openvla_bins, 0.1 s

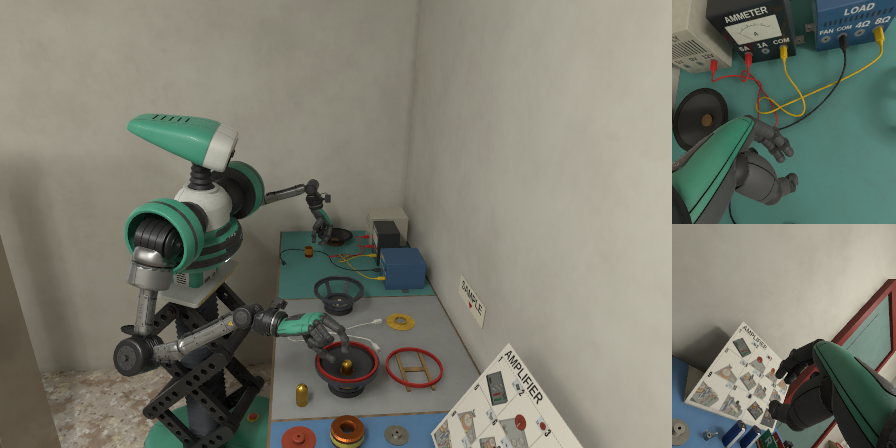R 3 284 1009, 67 73 -8, 66 -65 -38, 29, tips 15 25 124, 23 68 125, 6 69 126, -10 40 66, -21 39 59. L -73 70 1834, -33 94 -2, -74 -28 -61, 21, tips 15 -29 124, 24 -65 125, 7 -65 125, -10 -40 66, -22 -40 59. Base. Camera 886, 2 -92 -38

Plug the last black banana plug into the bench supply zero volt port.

128 128 128 128 128 128 77 128 128 128 128 128 128 128 128 128 128 128 128 128 128 128 121 129 126 124 148 124 56 128 128 128 128 128 128 128 128 128 128 128 128 128 128 128 128 128 128
